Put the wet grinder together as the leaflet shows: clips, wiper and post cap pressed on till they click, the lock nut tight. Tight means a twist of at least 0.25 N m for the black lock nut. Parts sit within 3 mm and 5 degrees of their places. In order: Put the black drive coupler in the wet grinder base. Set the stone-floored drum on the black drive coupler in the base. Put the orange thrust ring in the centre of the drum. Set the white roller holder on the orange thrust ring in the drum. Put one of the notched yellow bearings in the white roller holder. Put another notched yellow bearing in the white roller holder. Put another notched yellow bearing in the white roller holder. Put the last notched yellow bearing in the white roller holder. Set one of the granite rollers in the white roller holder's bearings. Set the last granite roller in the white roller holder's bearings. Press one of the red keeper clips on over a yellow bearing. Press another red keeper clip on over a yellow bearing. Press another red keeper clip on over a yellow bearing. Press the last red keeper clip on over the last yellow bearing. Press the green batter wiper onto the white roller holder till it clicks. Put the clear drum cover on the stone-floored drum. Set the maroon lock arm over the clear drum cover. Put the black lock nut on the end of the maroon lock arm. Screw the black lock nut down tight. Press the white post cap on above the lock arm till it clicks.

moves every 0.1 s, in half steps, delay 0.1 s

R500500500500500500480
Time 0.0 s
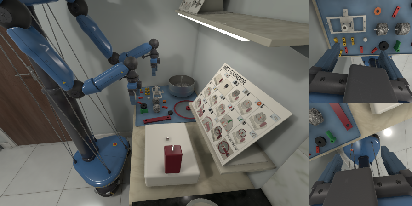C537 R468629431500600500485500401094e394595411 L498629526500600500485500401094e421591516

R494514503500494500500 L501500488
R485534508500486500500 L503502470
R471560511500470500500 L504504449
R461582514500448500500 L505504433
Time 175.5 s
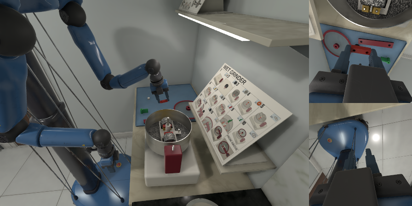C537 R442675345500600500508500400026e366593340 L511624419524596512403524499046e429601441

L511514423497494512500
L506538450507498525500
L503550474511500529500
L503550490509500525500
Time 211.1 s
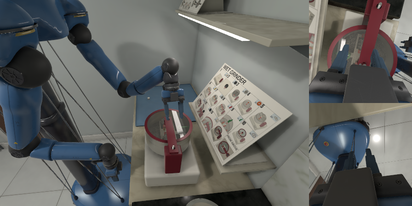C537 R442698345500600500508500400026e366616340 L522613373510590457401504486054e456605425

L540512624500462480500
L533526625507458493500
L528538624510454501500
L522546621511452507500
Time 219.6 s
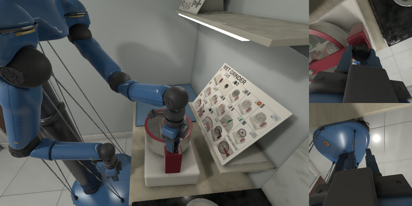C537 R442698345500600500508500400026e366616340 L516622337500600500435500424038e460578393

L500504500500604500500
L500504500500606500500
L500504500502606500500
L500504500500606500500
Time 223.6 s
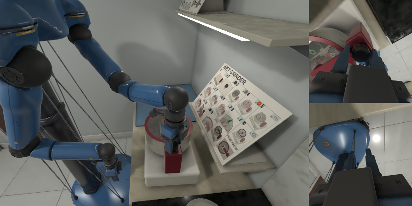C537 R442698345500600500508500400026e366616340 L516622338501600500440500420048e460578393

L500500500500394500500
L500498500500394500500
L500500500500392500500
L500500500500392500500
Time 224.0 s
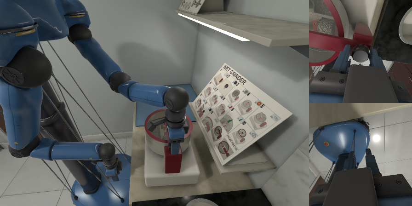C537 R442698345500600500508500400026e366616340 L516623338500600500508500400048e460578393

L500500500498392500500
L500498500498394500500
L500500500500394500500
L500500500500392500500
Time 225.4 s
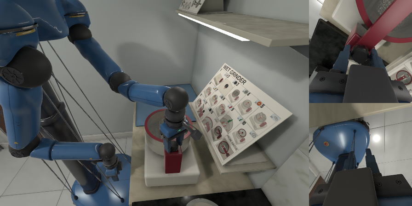C537 R442698345500600500508500400026e366616340 L516623338500600500585500553048e460578393

L500500500500500500460
hold
L500498500
L500498500500500500490
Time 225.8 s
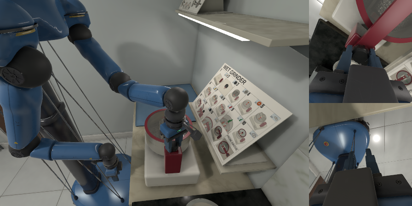C537 R442698345500600500508500400026e366616340 L516623337500600500585500553039e460578393

L500498500500526500490
L500498500500570500490
L500498500500598500500
L500498500500606500500
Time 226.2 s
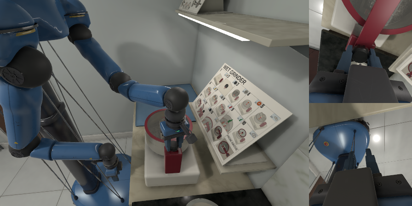C537 R442698345500600500508500400026e366616340 L516623338500600500598500520039e460578393

L500498500500608500500
L498498500500608500500
L498498500500608500500
L498498500500608500500
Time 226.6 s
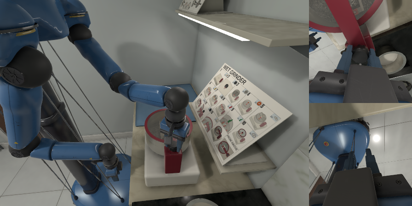C537 R443698345500600500508500400026e366616340 L516623337500600500581500441039e460578393

L498498500500608500500
L498498502500608500500
L498498502500606500500
L498498502500606500500
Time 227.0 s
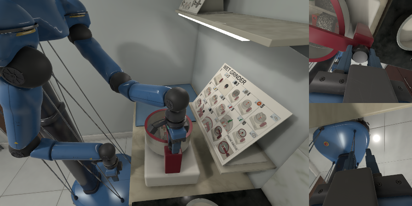C537 R443698345500600500508500400026e366616340 L516623337500600500511500401039e460578393

L498498502500608500500
L498498502500608498500
L498498502500608498500
L498498504500608500500
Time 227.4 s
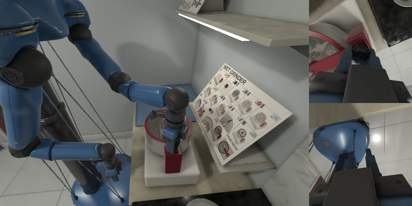C537 R443698345500600500508500400026e366616340 L516623337500600500434500425039e460578393

L498498504500608500500
L498498504500606498500
L498498504500606498500
L500498504500608498500
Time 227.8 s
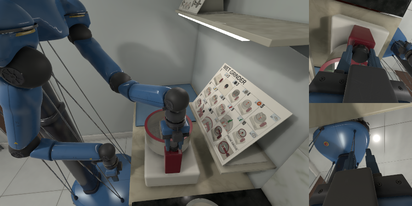C537 R443698345500600500508500400026e366616340 L516623337500600500400500498039e460578393

L500498504500608498500
L500498504500608498500
L500498504500608498500
L500498504500608498500
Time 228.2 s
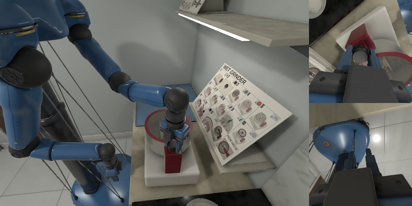C537 R442698345500600500508500400026e366616340 L516623337500600500432500573039e460578393

L500498504500606498500
L502498502500606498500
L502498502500608498500
L502498502500608498500
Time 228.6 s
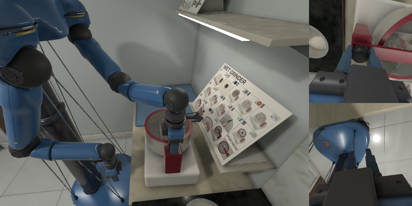C537 R442698345500600500508500400026e366616340 L516623337500600500508500600039e460578393

L502498502500582498500
L502498502500538498500
hold
hold
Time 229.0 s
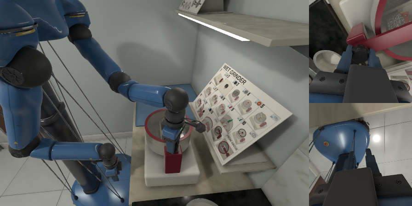C537 R442698345500600500508500400026e366616340 L516623337500600500553500585039e460578393

L500498500500500500510
hold
hold
hold
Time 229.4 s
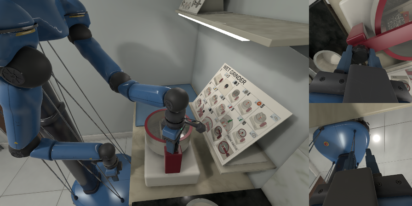C537 R442698345500600500508500400026e366616340 L516623337500600500553500585044e460577393

L500500502500492498500
L500500500500454500500
L500500500500414500500
L500500500500396500500
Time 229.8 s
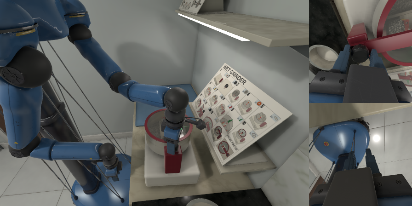C537 R442698345500600500508500400026e366616340 L516623337500600500531500595049e460578393

L498500500498392500500
L500498500498392500500
L500500502500392500500
L500500500500394500500
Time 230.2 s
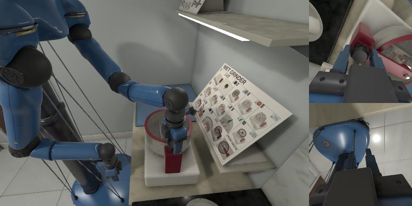C537 R442698345500600500508500400026e366616340 L516623338501600500450500587049e460578393

L498500500500394500500
L500498500500392502500
L500500500500392502500
L500500500500392500500
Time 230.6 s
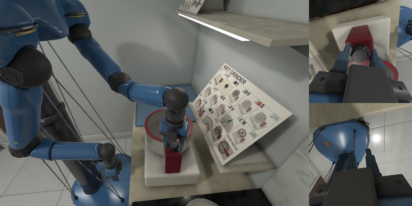C537 R442698345500600500508500400026e366616340 L516623337500600500402500522049e460578393

L498500500500392500500
L500498500500394500500
L500498500500394500500
L500500500500392500500
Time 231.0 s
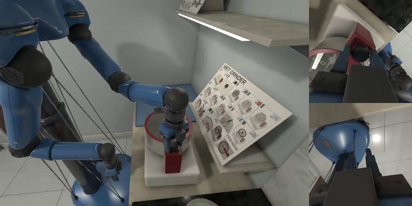C537 R442698345500600500508500400026e366616340 L516623337500600500418500443049e460578393

L500500500498392500500
L500500500498392500500
L500500502500394500500
L500498502500392500500
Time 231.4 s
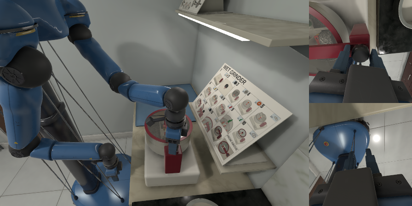C537 R442698345500600500508500400026e366616340 L516623337500600500488500401049e460578393

L500498500500392500500
L500500500500392500500
L500500500498394500500
L498500500498394500500
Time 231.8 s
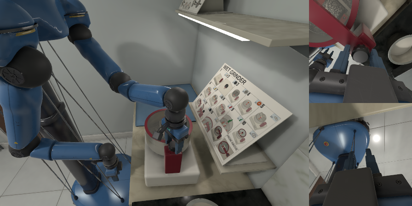C537 R442698345500600500508500400026e366616340 L516623338501600500565500424049e460578393

L500500500500392500500
L500498500500392500500
L500498500500392500500
L500500500500392500500
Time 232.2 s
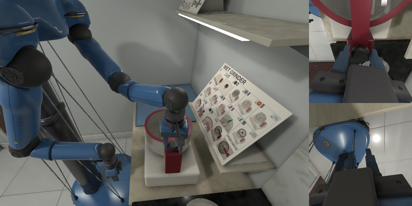C537 R442698345500600500508500400026e366616340 L516623338501600500599499487049e460578393

L500500500498400500500
L500500500498440500500
L500500500500480500500
hold
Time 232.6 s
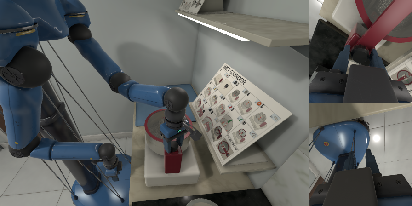C537 R442698345500600500508500400026e366616340 L516623337501600500585500553049e460578393

hold
L498498500500500500460
L498498502500500500460
L500500502500502500460
L500500500500500500461
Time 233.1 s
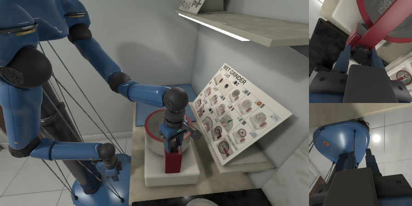C537 R442698345500600500508500400026e366616340 L516623337501600500585499553039e460578393

L500500500500508500500
L500500500500546500500
L500500500500588500500
L500500500500604500500
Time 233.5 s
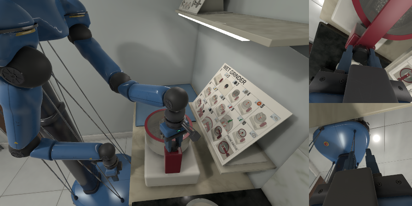C537 R442698345500600500508500400026e366616340 L516623338501600500592499539037e460578393

L500500500500606500500
L500500500500608500500
L498500500500608500500
L498500500500608498500
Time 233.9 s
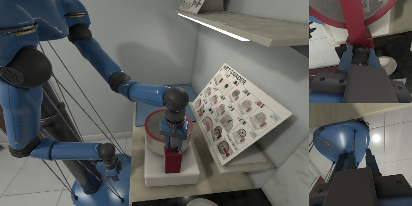C537 R442698345500600500508500400026e366616340 L516623338500600499592499460037e460578393

L498500500500608498500
L498500500500608498500
L498500502500608498500
L498500502500608498500
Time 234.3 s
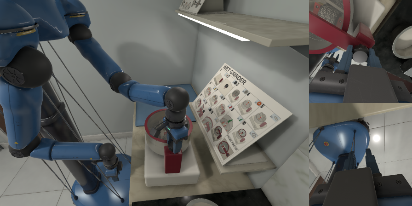C537 R443698345500600500508500400026e366616340 L516623337500600499532500405037e460578393

L498500502500608498500
L498500502500608498500
L498500502500608500500
L498500502500608500500
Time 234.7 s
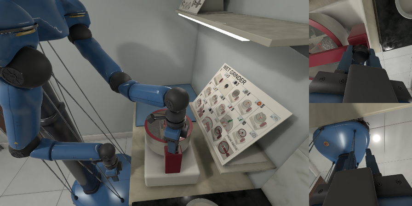C537 R443698345500600500508500400026e366616340 L516623337500600500451500413037e460578393

L498500504500608500500
L498500504500608500500
L498500504500606498500
L498500504500606498500
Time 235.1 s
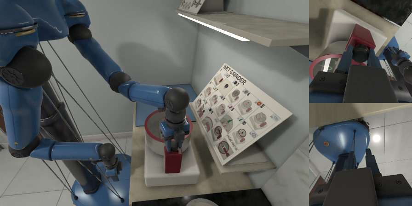C537 R442698345500600500508500400026e366616340 L516623337500600500402500478037e460578393

L500500504502608500500
L500500504502608498500
L500500504500608498500
L500500504500608498500
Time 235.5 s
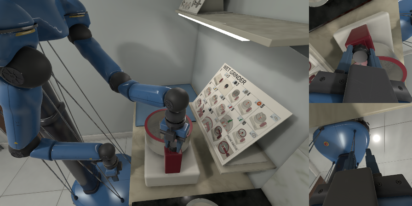C537 R442698345500600500508500400026e366616340 L516623337500600500418500557037e460577393

L500500504500606498500
L502500504500606498500
L502500502500608498500
L502500502500608498500
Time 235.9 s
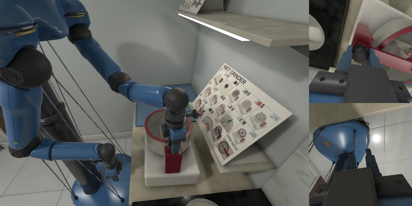C537 R442698345500600500508500400026e366616340 L516623337500600500476500597037e460578393

L502500502500600498500
L502500502500562498500
hold
hold
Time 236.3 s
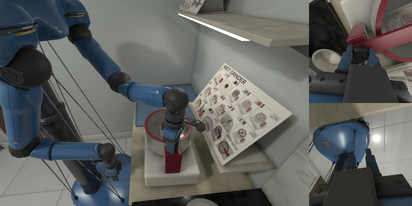C537 R442698345500600500508500400026e366616340 L516623337500600500552500585037e460578393

hold
L500500500500500500511
hold
hold
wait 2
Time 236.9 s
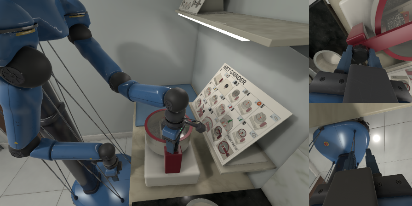C537 R442698345500600500508500400026e366616340 L516623337500600500553500585045e460578393

L500500500
L500500500500476498500
L500500500500432500500
L500498500498402500500
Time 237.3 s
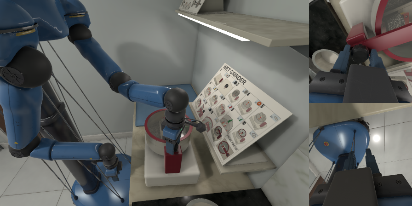C537 R442698345500600500508500400026e366616340 L516623338501600500546499589048e460578393

L500498500498394500500
L500500502500392500500
L500500502500392500500
L500500500500394500500
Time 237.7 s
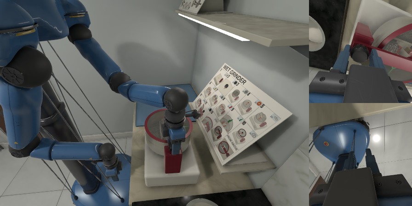C537 R442698345500600500508500400026e366616340 L516623338501600500469500595048e460578393

L498500500500392500500
L500498500500392500500
L500498500500394502500
L500498500498394500500
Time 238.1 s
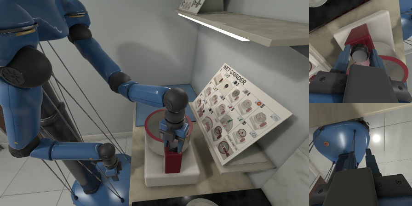C537 R442698345500600500508500400026e366616340 L516623338501600500414501550048e460578393

L500500500500392500500
L498502500500392502500
L500498500500392500500
L500500500500392500500
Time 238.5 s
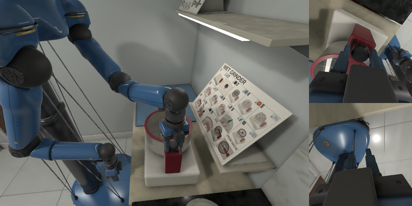C537 R442698345500600500508500400026e366616340 L516623337500600500408500461048e460578393

L500500500498392500500
L500500500498394500500
L500498500500394500500
L500498500500392500500
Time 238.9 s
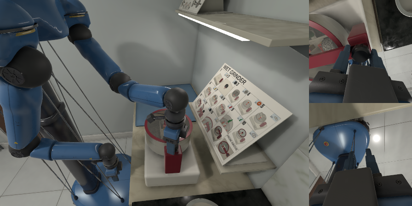C537 R442698345500600500508500400026e366616340 L516623337501600500467500406048e460578393

L500500500500392500500
L498500500500392500500
L500498500498392500500
L500500500498394500500
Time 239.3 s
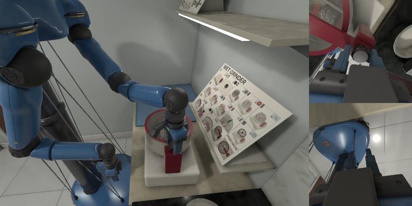C537 R442698345500600500508500400026e366616340 L516623337501600500548500412048e460578393

L500500502500394500500
L500500500500392500500
L500500500498392500500
L500498500498392500500
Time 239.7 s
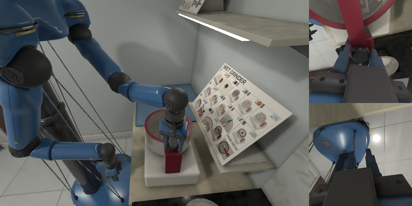C537 R442698345500600500508500400026e366616340 L516623338501600500597499477048e460578393

L500498500500392500500
L500500500500418500500
L498500500500462500500
hold
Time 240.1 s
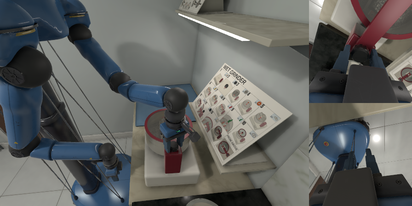C537 R442698345500600500508500400026e366616340 L516623337501600500587499549048e460578393

hold
hold
L500500500500500500460
L500500500500500500460
L500500500500500500460
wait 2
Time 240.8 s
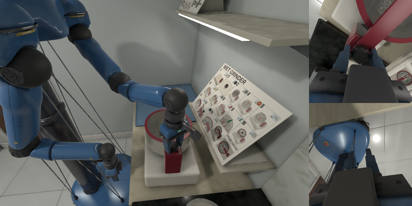C537 R442698345500600500508500400026e366616340 L516623337501600500585499553048e460578393

L500498500500500500460
hold
hold
L500498500500526500500
L500498500500570500500
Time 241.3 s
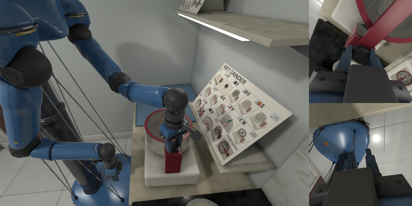C537 R442698345500600500508500400026e366616340 L516623337501600500586499550039e460578393

L500498500500598500500
L500498500500606500500
L500498500500606500500
L498498500500606500500
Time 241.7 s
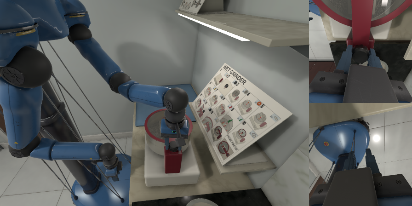C537 R442698345500600500508500400026e366616340 L516623337501600500598499479039e460578393

L498498500500608500500
L498498502502608500500
L498498502502608500500
L498498502500608500500
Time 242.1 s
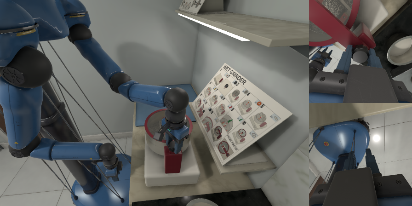C537 R443698345500600500508500400026e366616340 L516623337500600499551499414039e460578393

L498498502500608498500
L498498502500608498500
L498498502502608498500
L498498502502608498500
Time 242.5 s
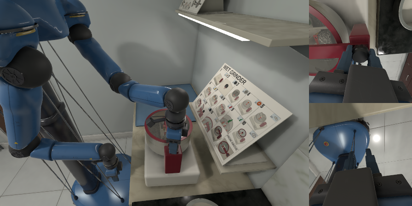C537 R443698345500600500508500400026e366616340 L516623337500600499470499405039e460578393

L498498502502608498500
L498498502502608498500
L498498504500606498500
L498498504500606498500
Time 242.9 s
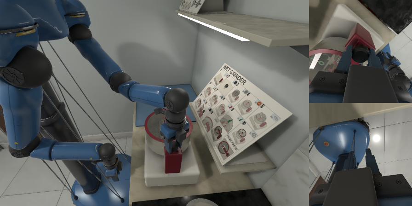C537 R443698345500600500508500400026e366616340 L516623337500600499414500449039e460578393

L498498504502608498500
L500498504502608498500
L500498504500608498500
L500498504500608498500
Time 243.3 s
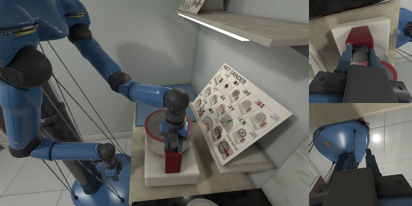C537 R442698345500600500508500400026e366616340 L516623337499600500408500539039e460577393

L500498502500608498500
L500498502500606498500
L500498502500606498500
L500498502500608498500
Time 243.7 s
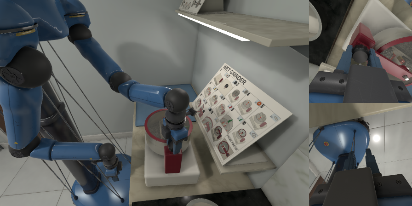C537 R442698345500600500508500400026e366616340 L516624337499600500457499590039e460577393

L500498502498608498500
L500498502498608498500
L500498502498582498500
L500498502498538498500
